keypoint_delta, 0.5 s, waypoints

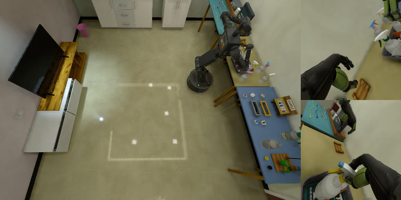R 1513 1453 1459, 27 96 13, 59 -27 76, 16, tips 16 30 125, 24 60 126, 7 61 125, -11 43 56, -22 42 51. L 1568 1420 1729, 40 92 3, -81 34 49, 41, tips 15 -18 124, 24 -75 125, 6 -75 125, -10 -40 66, -21 -39 60. Base. Camera 2482, 2 93 38, 100 -2 0

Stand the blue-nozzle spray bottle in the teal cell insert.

R500561501508495511491503489t502516496i498491497m500494498r500500500l501499501 L500500500496501502504498498t500500500i500500500m500500500r500500500l500500500
